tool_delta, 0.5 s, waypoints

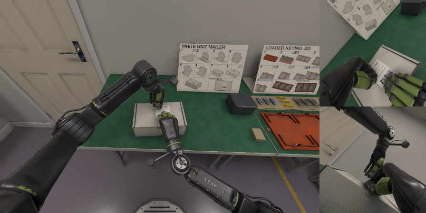R 3 483 373, -23 45 86, -11 -89 44, 0, tips 15 41 124, 20 54 125, 4 52 125, -12 49 121, -28 50 109. L -4 458 426, -1 96 -27, -34 -26 -90, 0, tips 15 -41 124, 21 -51 125, 4 -50 125, -12 -51 122, -28 -53 109. Base. Head 0 47. Camera 585, 0 73 68, 100 0 0

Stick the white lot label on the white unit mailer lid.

R500500500500500500500t500505498i501497499m500497499r500501500l500500500 L538473515501500500500t500497499i500502499m500500500r500500500l500500500 B500500500
